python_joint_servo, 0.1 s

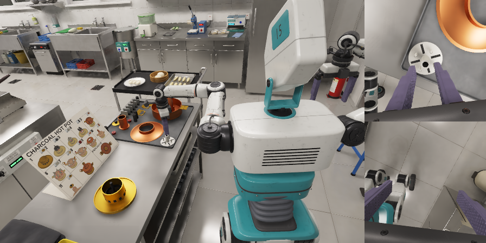R joints -17 115 55 118 -50 107 -131, 299 -310 330, 0 0 -100, 0 -100 0, 128. L joints 95 -14 96 89 85 85 32, 454 466 93, 0 0 -100, 96 27 0, 36. Torso joints 377. Base. Camera -570 290 859, 82 6 -57, 2 -100 -8
right.servo_j([-0.292, 2.008, 0.954, 2.051, -0.878, 1.866, -2.280])
right.gripper.move(0.128)
left.servo_j([1.659, -0.250, 1.683, 1.555, 1.483, 1.482, 0.550])
left.gripper.move(0.036)
torso.move(0.377)
base.move(0.000, 0.000, 0.000)

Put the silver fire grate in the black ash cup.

left.servo_j([1.653, -0.250, 1.688, 1.556, 1.490, 1.475, 0.547])
